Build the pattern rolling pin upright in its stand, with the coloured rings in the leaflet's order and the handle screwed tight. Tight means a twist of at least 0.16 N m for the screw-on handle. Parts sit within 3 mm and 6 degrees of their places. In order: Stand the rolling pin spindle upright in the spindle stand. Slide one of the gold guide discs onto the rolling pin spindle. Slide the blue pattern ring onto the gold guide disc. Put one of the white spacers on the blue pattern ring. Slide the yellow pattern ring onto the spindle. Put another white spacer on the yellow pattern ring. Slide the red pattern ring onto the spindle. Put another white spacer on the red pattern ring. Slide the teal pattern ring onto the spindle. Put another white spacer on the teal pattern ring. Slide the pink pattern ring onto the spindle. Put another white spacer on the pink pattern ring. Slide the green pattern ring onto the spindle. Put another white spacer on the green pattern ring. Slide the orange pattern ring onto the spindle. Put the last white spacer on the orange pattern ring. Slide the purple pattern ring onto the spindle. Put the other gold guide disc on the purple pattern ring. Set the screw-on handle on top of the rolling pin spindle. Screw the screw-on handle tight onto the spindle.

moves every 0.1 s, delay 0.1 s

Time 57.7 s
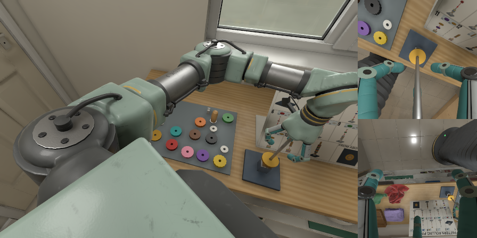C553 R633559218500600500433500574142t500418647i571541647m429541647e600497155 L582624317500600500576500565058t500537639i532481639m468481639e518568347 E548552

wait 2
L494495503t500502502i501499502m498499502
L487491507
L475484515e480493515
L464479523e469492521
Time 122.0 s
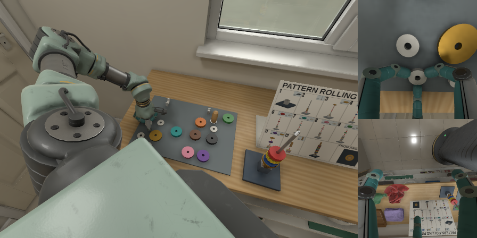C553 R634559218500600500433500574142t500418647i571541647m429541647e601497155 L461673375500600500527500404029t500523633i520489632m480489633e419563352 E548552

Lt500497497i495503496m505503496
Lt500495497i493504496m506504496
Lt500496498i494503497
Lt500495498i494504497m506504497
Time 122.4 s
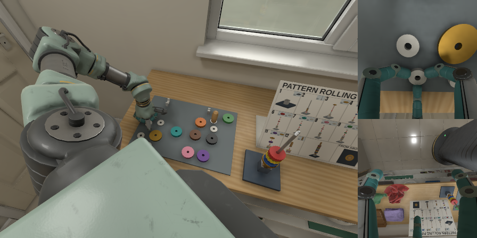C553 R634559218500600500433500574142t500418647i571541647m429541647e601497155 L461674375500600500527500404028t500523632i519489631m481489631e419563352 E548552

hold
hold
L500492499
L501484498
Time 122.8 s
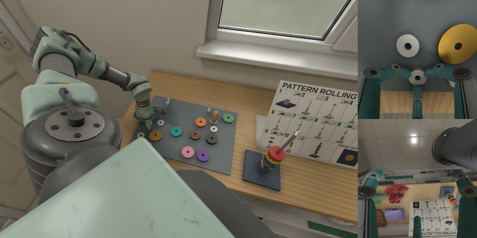C553 R634559218500600500433500574142t500418647i571541647m429541647e601497155 L461673375500600500527500404028t500523632i519489631m482490631e419563352 E548552

L506472496
L514463492
L529459485
L542459478
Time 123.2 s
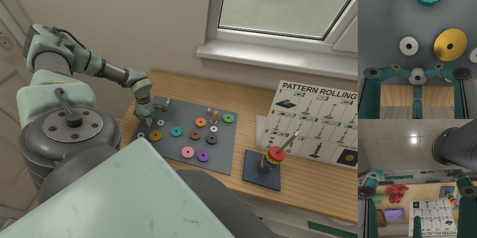C553 R634559218500600500433500574142t500418647i571541647m429541647e601497155 L463667374500600500527500404028t500523632i519489631m482490631e416560350 E548552

L552460474
L556460472
L557460472e530496518
L556460471
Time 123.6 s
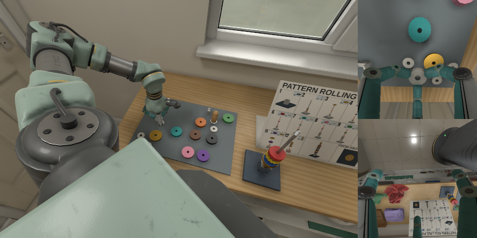C553 R634559218500600500433500574142t500418647i571541647m429541647e602497155 L478653367500600500527500404028t500523632i519489631m482490631e419559352 E548552

L556460471
L555460471
L556461471
L556461472
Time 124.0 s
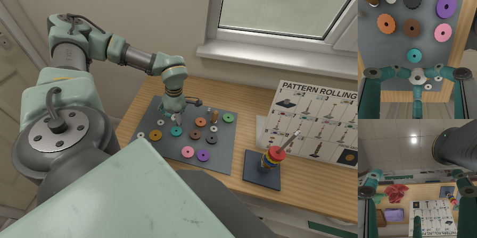C553 R634559218500600500433500574142t500418647i571541647m429541647e601497155 L497640357500600500527500404028t500523632i519489631m482490631e431557358 E548552

L557460472
L556460471
L556460471e564482509
L556461471
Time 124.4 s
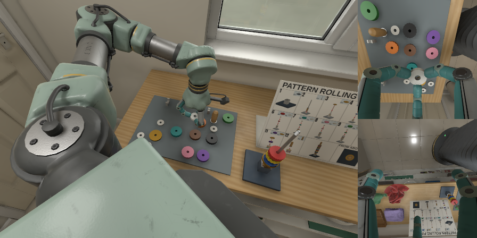C553 R634559218500600500433500574142t500418647i571541647m429541647e601497155 L516628348500600500527500404028t500523632i519489631m482490631e449554364 E548552

L556461471
L556460471
L557461471
L557463471
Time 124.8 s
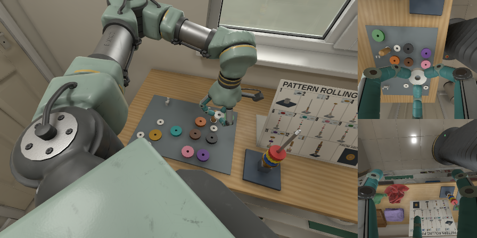C553 R634558218500600500433500574142t500418647i571541647m429541647e600496155 L537612338500600500527500404028t500523632i519489631m482490631e475544365 E548552

L558466471
L558469470
L556475471
L554480472
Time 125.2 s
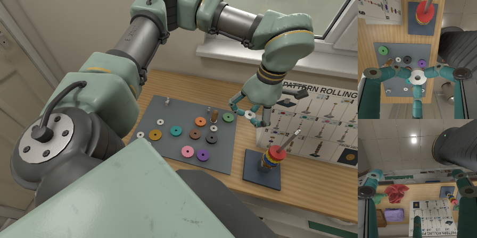C553 R633558218500600500433500574142t500418647i571541647m429541647e600497155 L556602329499600500527500404028t500523632i519489631m482490631e496538359 E548552

L551485474
L548490475m505503498
L539494480
L528497486
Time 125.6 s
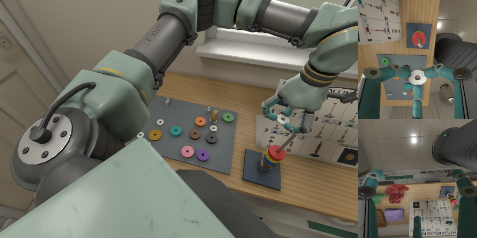C553 R633558218500600500433500574142t500418647i571541647m429541647e600497155 L574597320499600500527500404028t500523632i519489631m482490631e512535351 E548552

L515499492
hold
hold
L498499500
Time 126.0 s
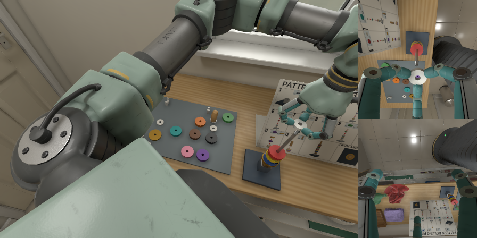C553 R633558218500600500433500574142t500418647i571541647m429541647e600496155 L579597318500600500527500404028t500523632i519489631m482489632e516535349 E548552

hold
hold
hold
hold
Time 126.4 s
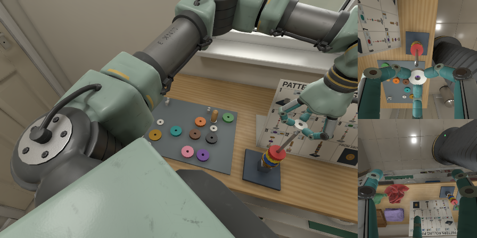C553 R633558218500600500433500574142t500418647i571541647m429541647e600497155 L580597317500600500527500404028t500523632i519489631m482489632e516535349 E548552

L497499501
hold
hold
hold
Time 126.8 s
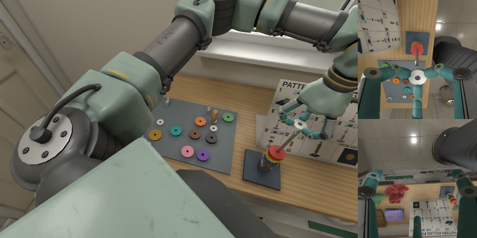C553 R633558218500600500433500574142t500418647i571541647m429541647e600497155 L579597318500600500527500404028t500523632i519489631m482489632e516535349 E548552

hold
L503502499
L507506499
L508512499
L505515499
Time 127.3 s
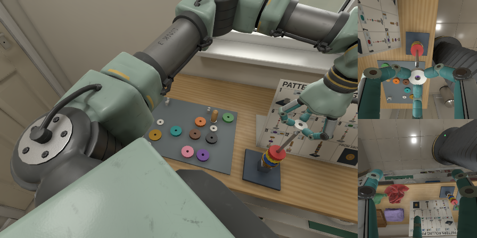C553 R633558218500600500433500574142t500418647i571541647m429541647e600497155 L581598317500600500527500404028t500523632i519489631m482489632e518537348 E548552

L502518500
L499519500
L498523500
L498528500
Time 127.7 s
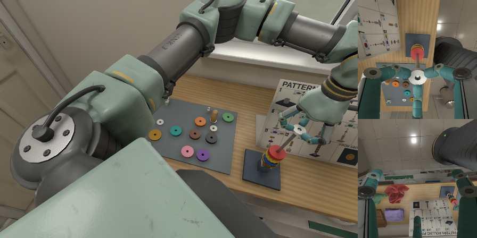C553 R633558218500600500433500574142t500418647i571541647m429541647e600497155 L582605317500600500527500404028t500523632i519489631m482489632e518541348 E548552

L498537500
L498544500
L498540500
L498530499t500496498i496504498m504503498
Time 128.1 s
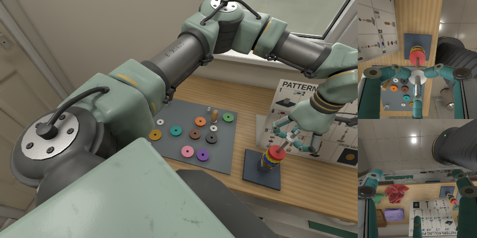C553 R633558218500600500433500574142t500418647i571541647m429541647e600497155 L582617318500600500527500404028t500523632i519489631m482489632e519549348 E548552

L499517500t500499499i499501499m501501499
Lt500501500i501500500m499500500
Lt500502500i502499500m498499500
Lt500503500i503498500m497498500
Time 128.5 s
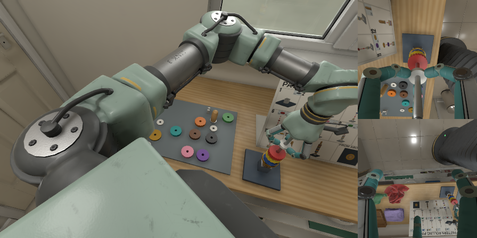C553 R633558218500600500433500574142t500418647i571541647m429541647e600496155 L582624317500600500527500404030t500524632i520489632m481489632e519552348 E548552

hold
Li501499500
Li501499500m498499500
Li501499501m499499501
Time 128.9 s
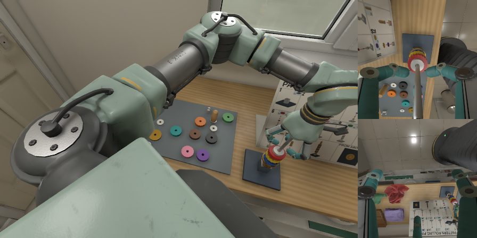C553 R633558218500600500433500574142t500418647i571541647m429541647e600497155 L582624317500600500527500404036t500526632i522487632m478487632e520552348 E548552

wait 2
L493495501t500507503i507496504m493496504
L486491503t500510507i511494508m489494508
L472484507t500510508e479495515
L460479511t500506505
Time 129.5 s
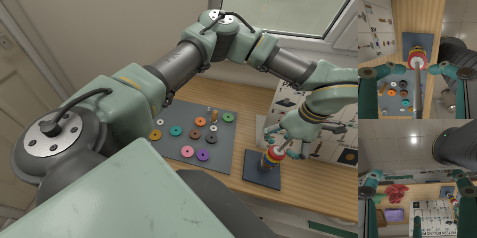C553 R633558218500600500433500574142t500418647i571541647m429541647e600497155 L579622318500600500527500404057t500536638i532482639m468482639e516551350 E548552

L447477516t500504503i502499502
L440481521t500501501
L436491526t500501500
L436502530t500499499
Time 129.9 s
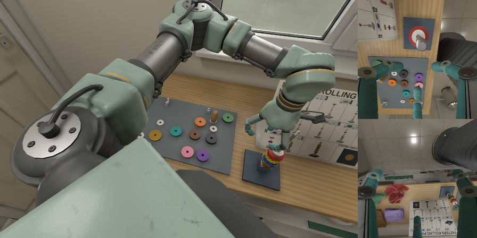C553 R633559218500600500433500574142t500418647i571541647m429541647e600497155 L561617324501600500527500404062t500539641i534480641m466481641e500548359 E548552

L438512532
L439518533t500501500
L440523533
L441526532
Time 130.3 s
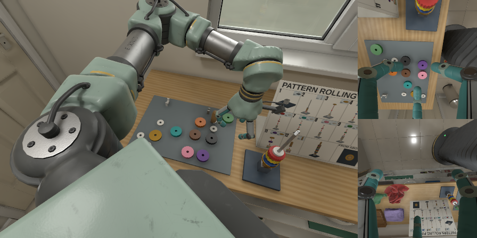C553 R633559218500600500433500574142t500418647i571541647m429541647e601497155 L541622335500600500527500404062t500539641i534480641m466481641e478551365 E548552

L442529532
L444531531
L445534530
L447537529
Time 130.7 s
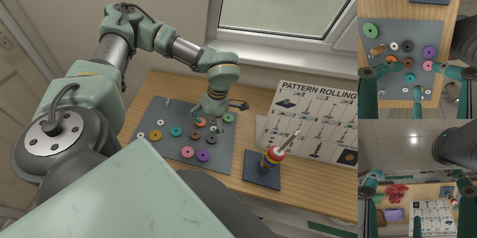C553 R634559218500600500433500574142t500418647i571541647m429541647e601497155 L523632345500600500527500404062t500539641i534480641m466481641e457555365 E548552

L448540528
L450542528
L452544526
L456545524
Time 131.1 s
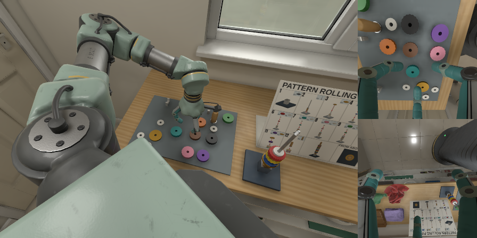C553 R634559218500600500433500574142t500418647i571541647m429541647e601497155 L506646355500600500527500404062t500539641i534480641m466481641e442560362 E548552

L464544519
L472541515
L482533509
L490525505
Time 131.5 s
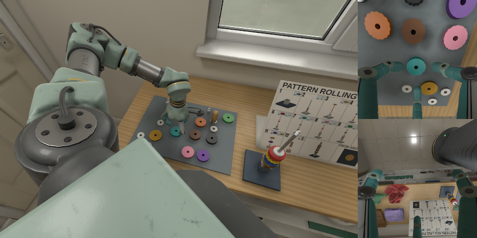C553 R634559218500600500433500574142t500418647i571541647m429541647e601497155 L496660361500600499527500404062t500539641i534480641m466481641e436564360 E548552

L496514501
hold
hold
hold
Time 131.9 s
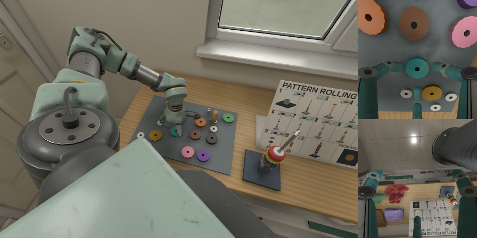C553 R634559218500600500433500574142t500418647i571541647m429541647e601497155 L495664361500600500527500404062t500539641i534480641m466481641e436566359 E548552

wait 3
L500498499
hold
hold
L500505499
L500512499
L500516499
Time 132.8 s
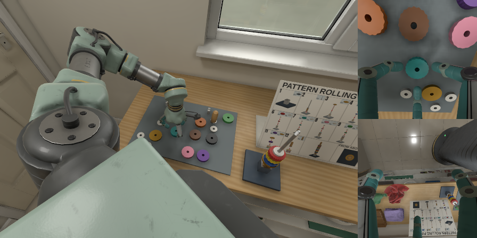C553 R634559218500600500433500574142t500418647i571541647m429541647e601497155 L495666361500600500527500404062t500539641i534480641m466481641e437567360 E548552

L500515499t500498498i497502496m502501497
L500512499t500497499i498501499m502501499
L500509499t500495499i494503499m506503499
L499506499t500497497i498501496m503502496
